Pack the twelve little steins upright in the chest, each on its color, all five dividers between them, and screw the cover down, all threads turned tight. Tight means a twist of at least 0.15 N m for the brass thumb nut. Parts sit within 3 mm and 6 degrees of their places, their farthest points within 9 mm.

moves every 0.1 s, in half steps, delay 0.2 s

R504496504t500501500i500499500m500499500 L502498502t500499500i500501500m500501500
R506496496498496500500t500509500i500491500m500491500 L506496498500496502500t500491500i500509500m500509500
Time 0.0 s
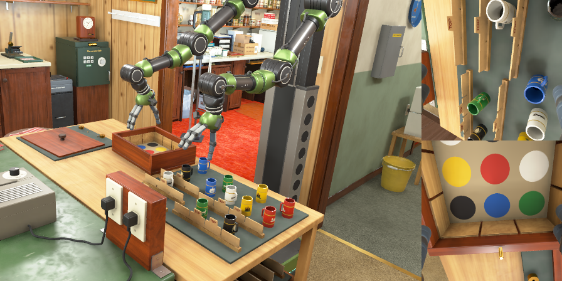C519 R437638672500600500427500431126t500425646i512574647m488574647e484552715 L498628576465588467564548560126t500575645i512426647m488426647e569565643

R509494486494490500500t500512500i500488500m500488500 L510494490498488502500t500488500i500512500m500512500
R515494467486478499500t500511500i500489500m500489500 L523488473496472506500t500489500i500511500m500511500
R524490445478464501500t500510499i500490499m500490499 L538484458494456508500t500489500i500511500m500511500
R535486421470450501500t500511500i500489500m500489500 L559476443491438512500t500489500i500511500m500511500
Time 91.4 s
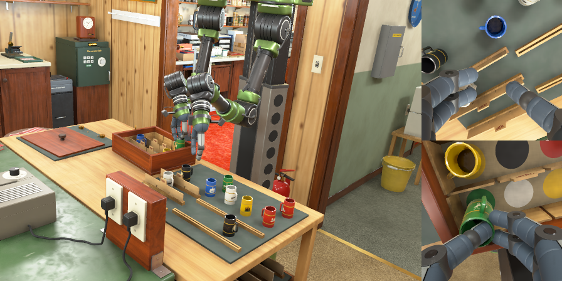C519 R477646649498600504445495583000t500494644i512506646m488506646e493614742 L498628571500600500516500401029t500524645i512477647m488477647e542611650

hold
R500504502
hold
Rt500508497i500492497m500493497
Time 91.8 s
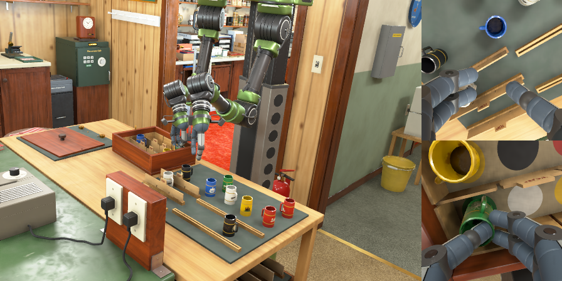C519 R477652649498600504445496583000t500494644i512506646m488506646e493615743 L498628571500600500516500401029t500524645i512477647m488477647e542611650

Rt500503499i500497499m500497499
R500500502t500499500i500501500m500501500
Rt500498500i500502500m500502500
Rt500497500i500503500m500503500
hold
Ri500502500m500502500
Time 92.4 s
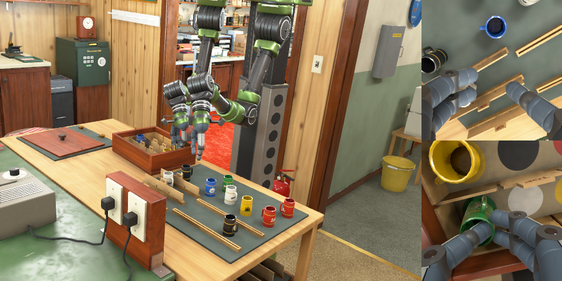C519 R477652649498600504445496583000t500492645i512508646m488508646e493615743 L498628571500600500516500401029t500524645i512477647m488477647e542611650

Rt500499500m500502500
Rt500498500i500502500
Rt500497500m500502500
Rt500498501
Rt500498501
Rm500501501
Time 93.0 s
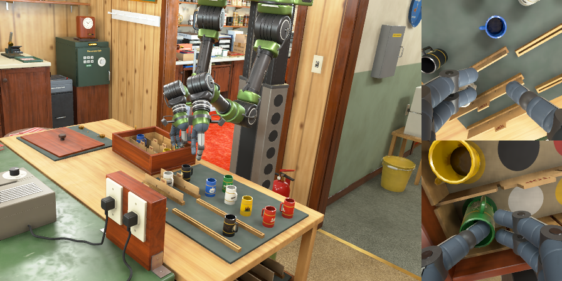C519 R477653649498600504445496583007t500487645i512511646m488512646e493615743 L498628571500600500516500401029t500524645i512477647m488477647e542611650

hold
R502496504 Lt500505500i500495500m500496500
R502482504 L496500500500494504500t500508500i500492500m500492500
R500464504 L490502496501486512500
R492432510 L481504487505472526500
R481412517t500496500i500505501m500504500 L473506477506458538500
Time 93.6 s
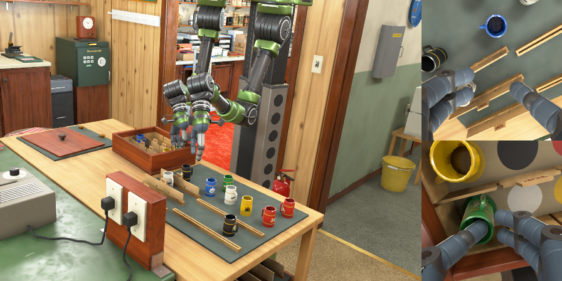C519 R477650649498600504445496583008t500487646i512512646m488512647e493615742 L497628570497600500519501402042t500530645i512471647m488471647e542611650

R471422531500508500500t500489500i500511501m500511500 L466506464508442550500
R458448544500518500500i500511500 L464502454510432556500
R439472561500526500500 L466496446513426561500
R423484577500530500500 L473490439513422561500
